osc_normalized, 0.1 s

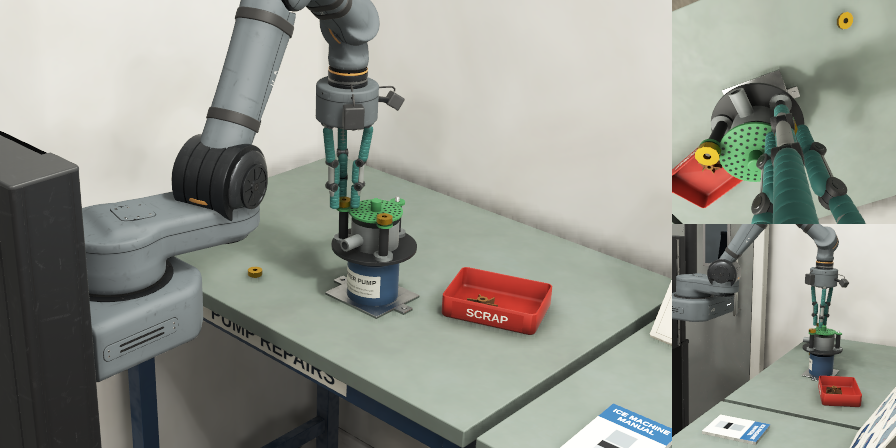R 558 58 178, 0 1 -100, -40 92 1, 23. Base. Camera -686 -1116 912, 66 63 -42, 70 -72 2

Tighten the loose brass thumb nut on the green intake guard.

[0.000, 0.000, 0.000, 0.000, 0.000, 0.179, 0.46, 0.000, 0.000, 0.000]
